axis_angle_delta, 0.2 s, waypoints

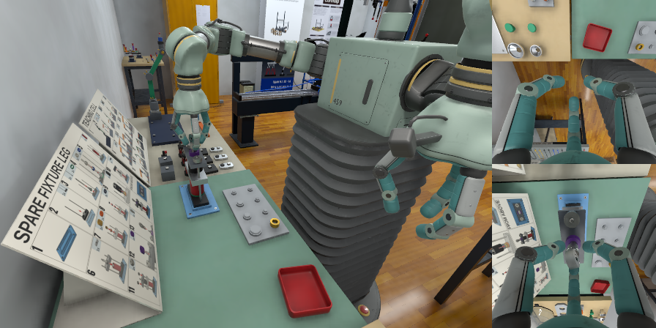R 523 -126 210, 0 0 -100, -85 53 0, 32, tips 0 -24 147, 20 12 146, -21 12 147. L 328 366 302, -1 -1 -100, 49 -87 0, 36, tips 0 26 146, 22 -13 147, -22 -13 147. Base. Camera 630 490 505, -35 -79 -51, -92 38 4

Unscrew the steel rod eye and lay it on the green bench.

right position: 0.0 0.1 -0.2; rotation: 0.00 0.00 -1.00 33.5; gripper: 3.2; thumb: 0.0 0.0 0.0; index: 0.0 0.0 0.0; middle: 0.0 0.0 0.0
left position: 0.0 0.0 0.0; gripper: 3.6; thumb: 0.0 0.0 0.0; index: 0.0 0.0 0.0; middle: 0.0 0.0 0.0
base: 0.0 0.0 0.0
